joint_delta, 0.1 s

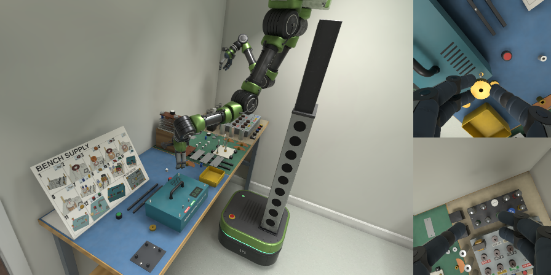R joints 17 12 128 48 -110 110, 534 -265 1243, 37 -4 -93, -26 -96 -6, 42, tips 0 -30 145, 12 29 147, -12 29 146. L joints 66 18 68 37 -99 72, 332 624 940, -1 1 -100, 72 -70 -2, 16, tips 0 18 145, 12 -16 147, -12 -15 146. Torso joints 828. Base. Camera -145 1382 1556, 37 -81 -46, -88 -46 9

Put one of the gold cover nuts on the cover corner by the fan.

R500500500500500500499t500500500i500500500m500500500 L503505470502517483485t500490497i500508497m500507498 B500500500
